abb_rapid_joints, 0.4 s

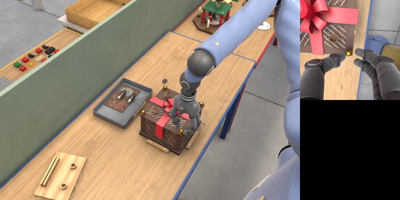R joints 130 44 -122 139 -68 17 -5, 521 -207 199, -1 0 -100, -100 -9 1, 22, tips 0 -23 177, 15 21 178, -15 21 178. Torso joints 634. Base. Camera 172 504 1161, 41 -56 -72, -79 -61 2
MoveAbsJ [130.1,43.5,-121.5,138.7,-67.5,17.1,-4.8], vmax, fine, tool0;
g_MoveTo 21.8;
Set_thumb [0.0,-22.8,176.6];
Set_index [15.2,21.5,177.7];
Set_middle [-15.2,21.5,178.1];
Set_torso [634.0];
Set_base [0.0,0.0,0.0];

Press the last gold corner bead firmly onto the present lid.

MoveAbsJ [130.1,44.0,-121.9,141.2,-66.9,16.0,-3.0], vmax, fine, tool0;
g_MoveTo 22.4;
Set_index [15.2,21.7,177.7];
Set_middle [-15.2,20.9,178.1];
Set_torso [635.1];
